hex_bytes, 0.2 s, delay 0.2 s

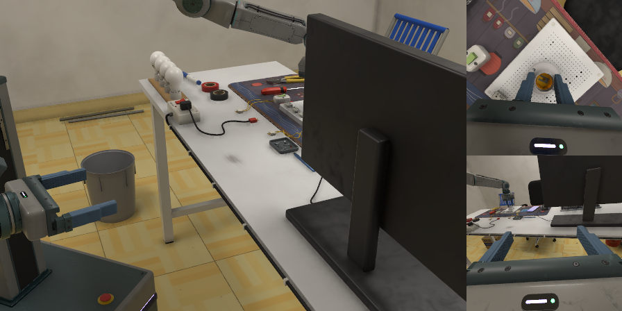R -234 431 743, 80 7 59, 59 5 -81, 110. L 260 577 1572, 15 95 27, 88 0 -47, 33. Camera 634, -1 45 89, 100 2 0

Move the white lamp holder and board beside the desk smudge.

80080080080080080000082D7EF78880A7FD7E7CA0
